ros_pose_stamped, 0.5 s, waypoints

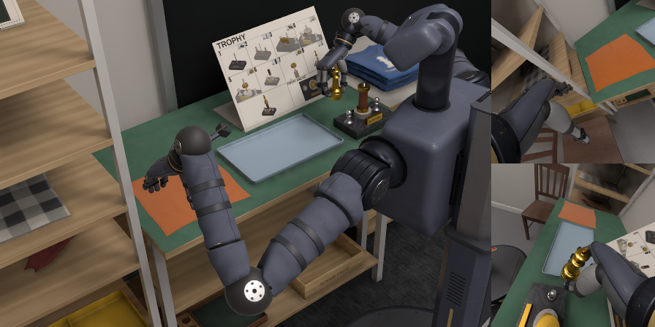R 512 -258 922, -31 13 -94, 38 93 1, 32, tips 15 23 124, 24 70 125, 5 70 125, -10 42 56, -22 41 51. L 407 454 1009, 0 0 -100, -100 0 0, 96, tips 15 12 123, 21 -106 124, 4 -106 125, -13 -107 122, -28 -104 102. Base. Camera -546 1112 1918, 59 -55 -59, -71 -70 -6
right_pose: {position: {x: 0.5123, y: -0.2580, z: 0.9223}, orientation: {x: -0.189, y: -0.967, z: -0.036, w: 0.168}}
right_gripper: {position: 0.0324}
right_thumb: {thumb_x: 0.0154, thumb_y: 0.0228, thumb_z: 0.1242}
right_index: {index_x: 0.0242, index_y: 0.0705, index_z: 0.1253}
right_middle: {middle_x: 0.0052, middle_y: 0.0700, middle_z: 0.1252}
right_ring: {ring_x: -0.0103, ring_y: 0.0420, ring_z: 0.0559}
right_little: {little_x: -0.0217, little_y: 0.0413, little_z: 0.0509}
left_pose: {position: {x: 0.4073, y: 0.4536, z: 1.0093}, orientation: {x: -0.707, y: 0.707, z: 0.000, w: 0.000}}
left_gripper: {position: 0.0960}
left_thumb: {thumb_x: 0.0150, thumb_y: 0.0120, thumb_z: 0.1231}
left_index: {index_x: 0.0211, index_y: -0.1056, index_z: 0.1242}
left_middle: {middle_x: 0.0040, middle_y: -0.1062, middle_z: 0.1253}
left_ring: {ring_x: -0.0126, ring_y: -0.1069, ring_z: 0.1215}
left_little: {little_x: -0.0282, little_y: -0.1044, little_z: 0.1022}
base: {forward: 0.0000, left: 0.0000, turn_left: 0.000}

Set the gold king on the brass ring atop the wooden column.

right_pose: {position: {x: 0.4749, y: -0.3418, z: 0.9660}, orientation: {x: -0.032, y: -0.984, z: -0.009, w: 0.173}}
right_gripper: {position: 0.0178}
right_thumb: {thumb_x: 0.0192, thumb_y: 0.0578, thumb_z: 0.1113}
right_index: {index_x: 0.0218, index_y: 0.0525, index_z: 0.1203}
right_middle: {middle_x: 0.0052, middle_y: 0.0521, middle_z: 0.1184}
right_ring: {ring_x: -0.0105, ring_y: 0.0422, ring_z: 0.0557}
right_little: {little_x: -0.0213, little_y: 0.0413, little_z: 0.0507}
left_pose: {position: {x: 0.4072, y: 0.4538, z: 1.0091}, orientation: {x: -0.707, y: 0.707, z: 0.000, w: 0.000}}
base: {forward: 0.0000, left: 0.0001, turn_left: 0.000}
